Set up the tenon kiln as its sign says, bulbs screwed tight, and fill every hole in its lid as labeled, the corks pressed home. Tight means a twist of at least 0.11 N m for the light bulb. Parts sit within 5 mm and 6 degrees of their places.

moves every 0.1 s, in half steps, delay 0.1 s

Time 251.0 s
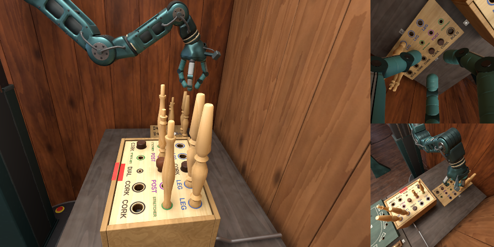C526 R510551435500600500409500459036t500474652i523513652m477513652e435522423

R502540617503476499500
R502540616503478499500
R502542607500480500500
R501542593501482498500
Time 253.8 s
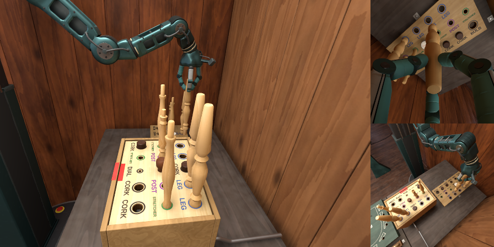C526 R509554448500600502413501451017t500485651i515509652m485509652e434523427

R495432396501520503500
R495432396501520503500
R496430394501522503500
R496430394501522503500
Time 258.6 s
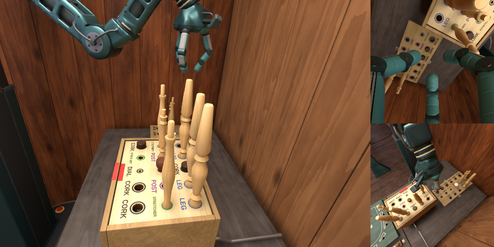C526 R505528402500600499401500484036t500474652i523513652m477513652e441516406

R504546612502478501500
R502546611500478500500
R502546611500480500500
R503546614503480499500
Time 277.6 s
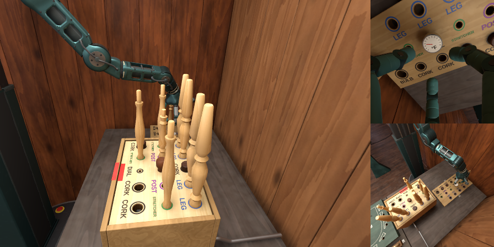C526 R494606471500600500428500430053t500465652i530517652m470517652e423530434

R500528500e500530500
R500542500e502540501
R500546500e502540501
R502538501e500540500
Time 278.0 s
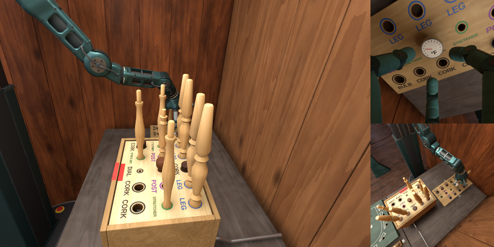C526 R494614471500600500428500430053t500465652i530517652m470517652e423538435

R502522501e498532499
R500508500
hold
hold
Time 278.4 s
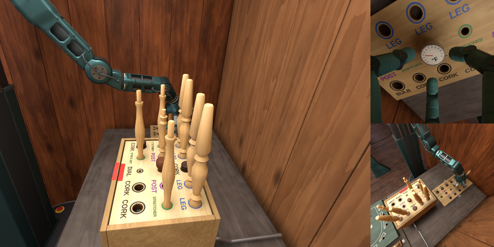C526 R494617471500600500428500430053t500465652i530517652m470517652e423542434

hold
hold
R503512499500498500500
R503524499t500502500i498499500m502499500
R501530498t500504500i496498500m504498500
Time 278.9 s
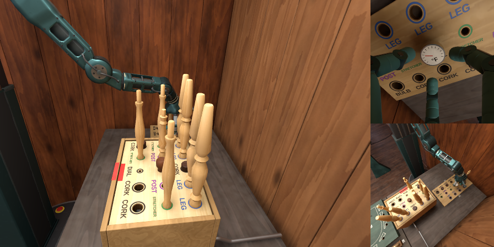C526 R494619471500600500429500430053t500465652i530517652m470517652e424541435

R501532498t500504500
R501524498t500504500i496498500m504498500
R500512500t500504500i496498500m504498500
R500506500t500504500i496498500m504498500
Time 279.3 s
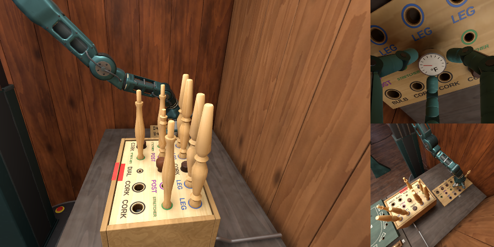C526 R494624470500600500429500430043t500470652i526515652m475515652e427538436

Rt500504500i496498500m504498500
Rt500501500i498499500m502499500
Rt500504498i493496497m507496497
Rt500509496i488493494m512493494
Rt500510496i486492494m514492494
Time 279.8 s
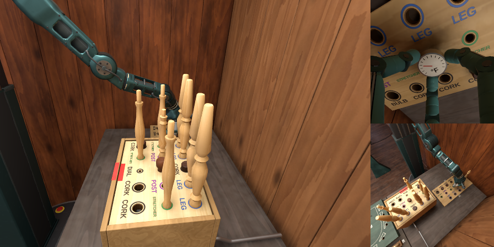C526 R495625470500600500429500430038t500473652i524514652m477513652e427538436

hold
R500500500
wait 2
R500484500
R500466500
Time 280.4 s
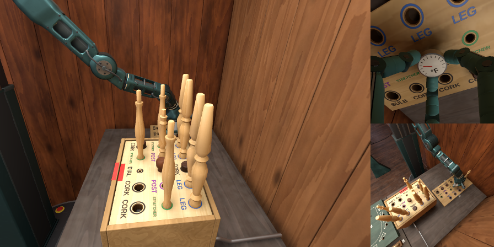C526 R495625470500600500429500430037t500473652i523513652m477513652e426539436

R498454495
R493450486
R480446464500504500500
R470446442500508500500
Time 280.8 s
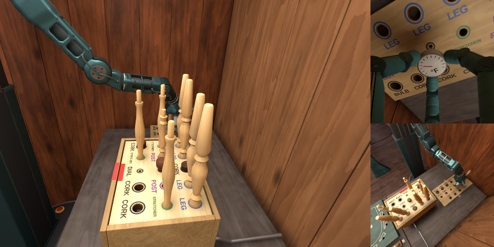C526 R493614468500600500429500430037t500473652i523513652m477513652e419545431

R458444422500510500500
R453442409500510500500
R449440403500510500500
R449442403498510499500
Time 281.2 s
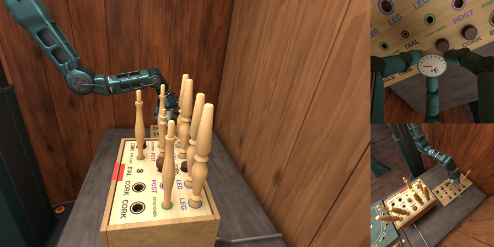C526 R484602451501600501424501435037t500473652i523513652m477513652e405553422

R447444403498512499500
R449442403500512500500
R450442402501512498500
R450442402499510497500
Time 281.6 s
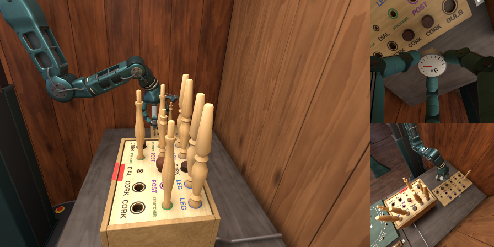C526 R473589430503600501419503442037t500473652i523513652m477513652e395557415

R450444402499510497500
R450444402501512498500
R448444401499512497500
R448446399500510496500
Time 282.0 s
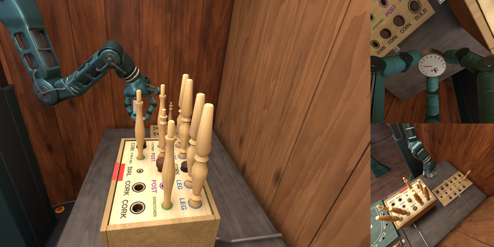C526 R462577409506600501414506449037t500473652i523513652m477513652e390558411

R452454396500510494500
R457462389500510494500
R470478384501508498500
R485490377500504500500
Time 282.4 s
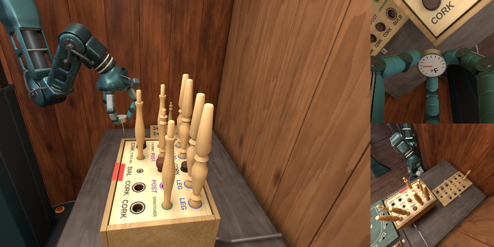C526 R451567386511599501411510456037t500473652i523513652m477513652e390557403

R504496374502498501500
R520500378503496503500
R534500395502492505500
R549500416500488506500
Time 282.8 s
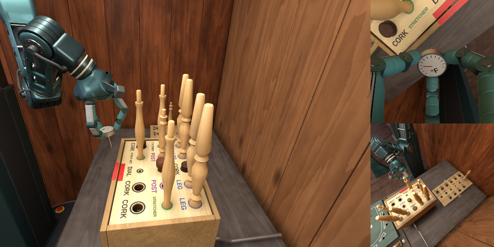C526 R453567360509599504411510455037t500473652i523513652m477513652e399551387

R570500445495482507500
R585502472495474507500
R585508498493468508500
R574514515493468506500
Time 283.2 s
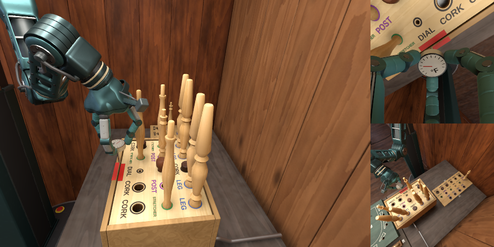C526 R468567350503600504419504441037t500473652i523513652m477513652e413541378

R550520516494476504500
R524524510496488500500
R508516506498494499500
hold
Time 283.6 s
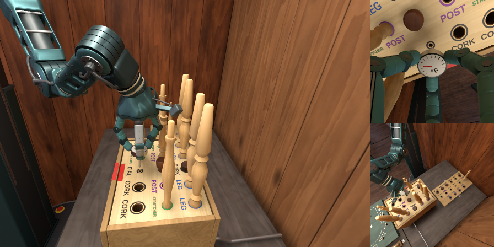C526 R477572352500600500429500430037t500473652i523513652m477513652e418538379

hold
hold
R499508502
R497516503
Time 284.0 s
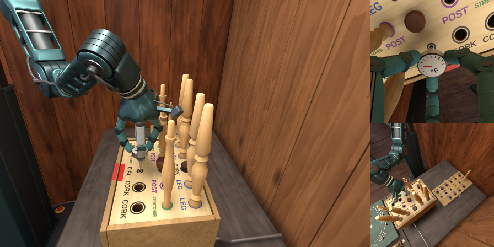C526 R477572352500600500429500429037t500473652i523513652m477513652e418538379

R497524503
R497530501
R498536499
R500538500
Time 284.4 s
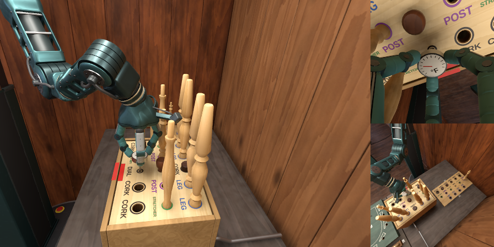C526 R477578353500600500429500429037t500473652i523513652m477513652e416540381

R500536500
R499532502t500507498i491494496m510494496
R500520500t500502499i497498499m503498499
R500508500t500499500i501500500m499500500
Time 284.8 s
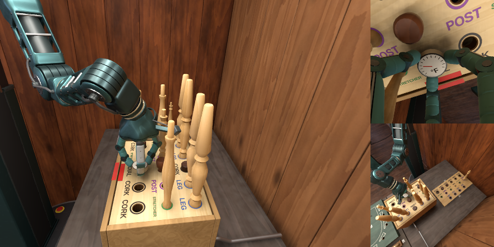C526 R477586353499600500429500429037t500473652i523513652m477513652e415541382

R500502500t500499500m499501500
Rt500498500i501501500m499501500
Rt500498500i502501500m498501500
Rt500495500i505503500m495503500
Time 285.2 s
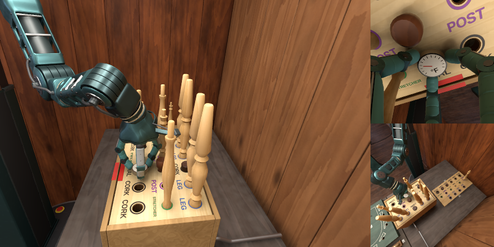C526 R477586353500600500429500429041t500471652i525514652m475514652e415541382

Rm494503500
R500494500m496502500
R500482500t500498500
R497472497501502498500
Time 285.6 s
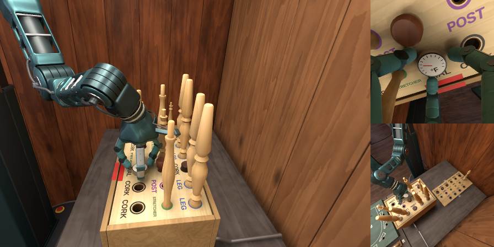C526 R477585353500600500429500429052t500466652i529517652m470517652e415541381

R487468490503506499500
R467470484505512498500t500504500i496498500m504498500
R442480478507518492500
R423490483506520490500i496498500m504498500
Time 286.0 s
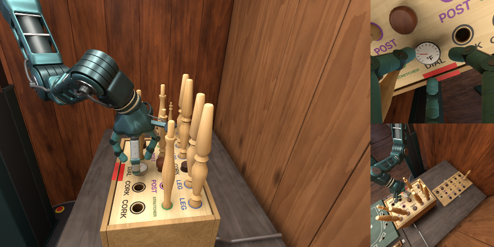C526 R472579350502600502425503434049t500467652i528516652m472516652e410543380

R415496502506516490500i497498499m503498499
R421500528504510491500t500512496i484491493m516491493
R435504560499504491500t500500501i499500500m501499500
R452504586497500492500t500509497i488493495m512493495
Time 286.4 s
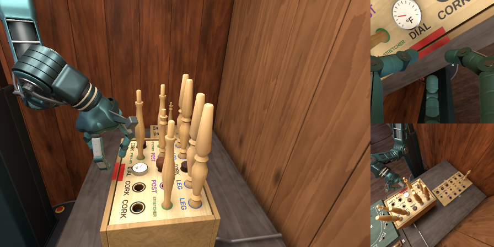C526 R455578353511599505419512442028t500475650i518511649m481511649e396552389

R464504609496498494500t500496502i507504503m493504503
R478504616495496496500
R495502617494492498500i509505504
R514504614495488502500
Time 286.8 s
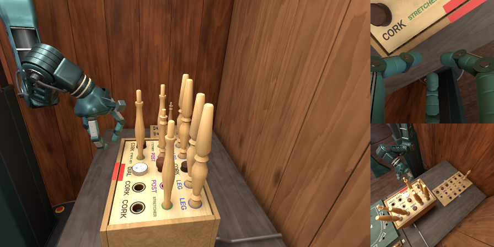C526 R448579376515599501421513440036t500473652i522513651m477513651e384558406

R531506614496486505500
R541512612497486507500
R544524604497486507500
R543540595500486506500
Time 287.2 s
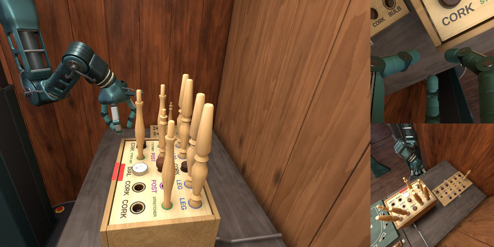C526 R455581401511599499427507432040t500472652i525514653m476514652e383559412

R545558590500484504500
R549568587500484504500
R549574585500486504500
R549576585502486505500
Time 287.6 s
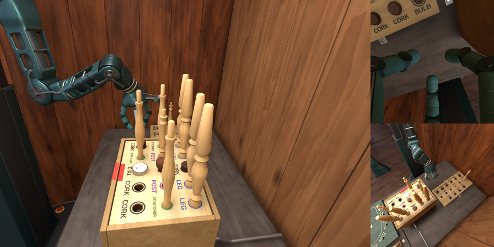C526 R464594420507600498435503424040t500472652i525514653m475514652e388558414

R549576585502486505500
R550576583502486505500
R548578582501486503500
R544576577501488503500
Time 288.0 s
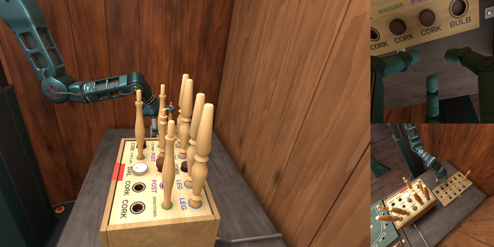C526 R474610439502600499443500418040t500472652i525514653m475514652e400555418

R539572563501490503500
R527564544502492501500t500504501i495497500m503498501
R515554521t500504501
R507540505t500505500i495497500m504498500
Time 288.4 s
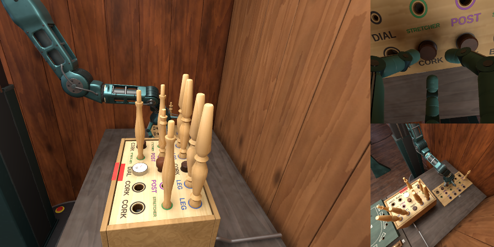C526 R481625451500600499449499414037t500474653i523513653m477514653e410551423

R503524499503500499500t500506500i495497500m505497500
R501510498t500506500i495497500m505497500
R501504498t500503500i495497500m505497500
Rt500507497i492496496m507496497
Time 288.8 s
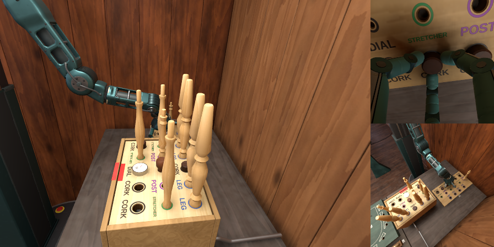C526 R482630452500600500450500414027t500479654i518511654m481511653e412550423

Rt500520489i476486484m524486485
Rt500532480i463479469m537479470
Rt500535476i459476463m541477464
R501498498
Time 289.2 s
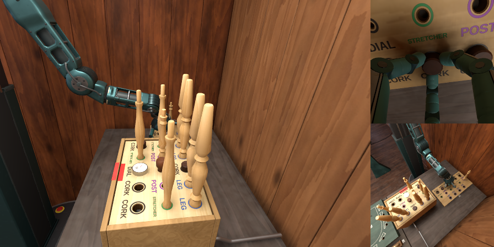C526 R482630452500600500449500414023t500481652i517510652m482510652e412550423

R499484497
R499466497t500533478
R492454488500504500500
R484448476500510500500
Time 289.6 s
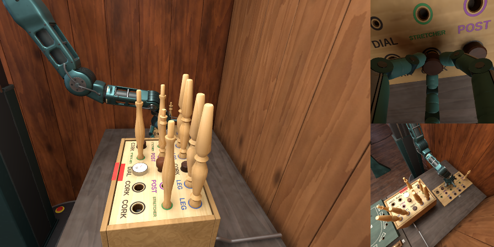C526 R481624451500600500449500414022t500482652i517510652m482510652e409552422

R469442455499520502500
R455438436499528502500
R444438421500534500500
R441436413500536500500
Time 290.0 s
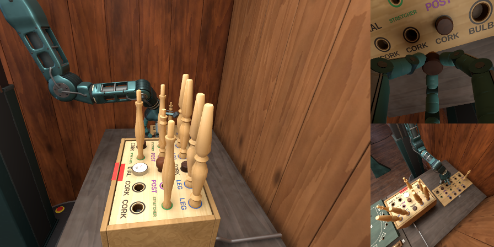C526 R472611438501600500433501426022t500482652i517510652m482510652e394557417

R439436410499536502500
R439436410499538502500
R439436410499538502500
R440436409499538502500
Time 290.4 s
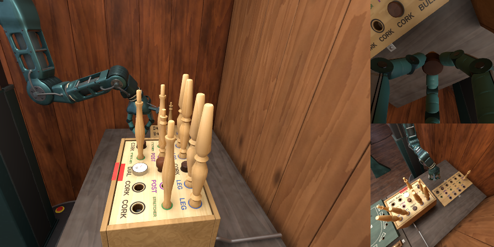C526 R459596418501600501415501447022t500482652i517510652m482510652e381559415

R443438407499538502500
R445440406499538502500
R458446401499536502500
R474454394499534502500
